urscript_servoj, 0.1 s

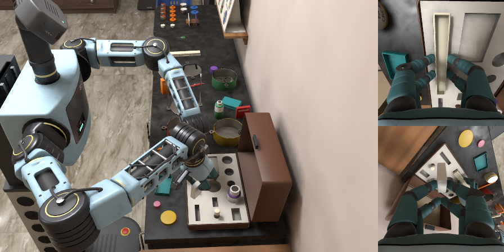R joints 119 61 -112 111 105 -71 -93, 482 -207 230, 19 23 -95, -77 64 1, 10, tips 19 -11 131, 19 15 130, -19 5 128, -19 -6 127. L joints 93 5 -113 77 -82 69 70, 474 -23 48, 0 0 -100, 100 1 0, 19, tips 18 18 131, 19 -17 130, -19 -17 130, -19 18 131. Torso joints 710. Base. Camera 422 -835 1013, 3 74 -68, 100 -4 0
servoj([2.0831, 1.0650, -1.9534, 1.9450, 1.8367, -1.2466, -1.6166]) # right
rq_move(233) # right
set_thumb([0.019, -0.011, 0.131]) # right
set_index([0.019, 0.015, 0.130]) # right
set_middle([-0.019, 0.005, 0.128]) # right
set_ring([-0.019, -0.006, 0.127]) # right
servoj([1.6187, 0.0952, -1.9655, 1.3494, -1.4365, 1.1986, 1.2288]) # left
rq_move(212) # left
set_thumb([0.018, 0.018, 0.131]) # left
set_index([0.019, -0.017, 0.130]) # left
set_middle([-0.019, -0.017, 0.130]) # left
set_ring([-0.019, 0.018, 0.131]) # left
set_torso([0.710])
set_base([0.000, 0.000, 0.0000])

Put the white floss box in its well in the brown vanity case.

rq_move(255) # right
set_thumb([0.019, 0.004, 0.124]) # right
set_index([0.019, -0.011, 0.117]) # right
set_middle([-0.019, -0.009, 0.119]) # right
set_ring([-0.019, 0.008, 0.119]) # right
servoj([1.6123, 0.0938, -1.9699, 1.3490, -1.4415, 1.1921, 1.2316]) # left
rq_move(246) # left
set_thumb([0.018, 0.009, 0.128]) # left
set_index([0.019, -0.001, 0.124]) # left
set_middle([-0.019, -0.003, 0.124]) # left
set_ring([-0.019, 0.004, 0.125]) # left
set_base([0.000, 0.000, 0.0001])
